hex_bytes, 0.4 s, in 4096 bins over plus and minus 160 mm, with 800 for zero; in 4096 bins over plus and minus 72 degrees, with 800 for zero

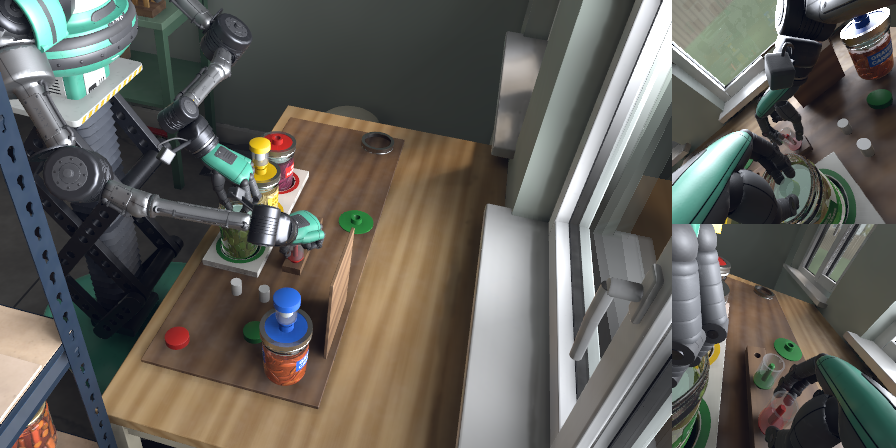R -22 893 954, -4 97 26, 70 -16 70, 30, tips 15 22 125, 24 68 126, 6 68 126, -10 40 67, -21 39 60. L -149 830 993, 7 100 -2, -96 8 25, 17, tips 14 -31 124, 23 -62 125, 5 -64 126, -10 -43 56, -22 -42 51. Base. Camera 963, 5 65 75, 100 -7 0

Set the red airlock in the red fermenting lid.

800800800800800800DB382795277B7EF7707CF8007807B78008007D280E8077D77E47D15FE8008008009BE8058A27FE8017627FF80076B8018028118357F780281D800800800
